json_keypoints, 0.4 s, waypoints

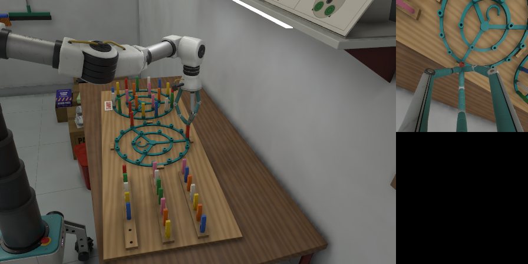R 706 -41 102, -1 -3 -100, -3 100 -3, 0, tips 0 -7 199, 6 2 197, -5 2 197. Base. Camera 436 -1111 769, 24 81 -54, 97 -24 7
{"arm": {"points": [706.8, -37.3, 222.4, 705.8, -51.1, 102.7, 705.3, -31.1, 102.1], "thumb": [0.0, -7.4, 199.5], "index": [6.2, 1.6, 197.1], "middle": [-4.9, 1.6, 197.0]}, "base": [0.0, 0.0, 0.000]}

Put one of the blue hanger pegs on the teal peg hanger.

{"arm": {"points": [668.4, -98.3, 243.8, 667.3, -123.9, 124.5, 666.2, -80.8, 123.1], "thumb": [0.0, -20.4, 199.4], "index": [18.2, 9.8, 198.9], "middle": [-17.0, 9.0, 199.0]}, "base": [0.4, 0.0, 0.000]}
